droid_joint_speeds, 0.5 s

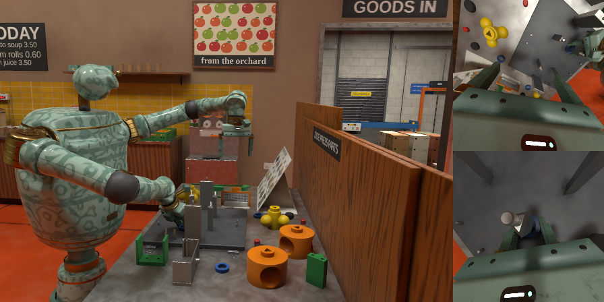R joints 80 1 -108 98 -145 56 25, 358 164 906, 17 51 -84, 95 -30 2, 42. L joints 120 46 -104 82 -114 120 -66, 523 306 1182, 0 0 -100, -86 -50 0, 110. Torso joints 374. Base. Camera 888 -948 1418, -30 94 -17, 95 31 2

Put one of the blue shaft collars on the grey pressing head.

[0.00, 0.00, 0.00, 0.01, -0.01, 0.00, 0.01, 0.43, 0.00, 0.00, 0.00, 0.01, 0.00, 0.00, 0.00, 0.00, 0.000, 0.000, 0.000, 0.000]
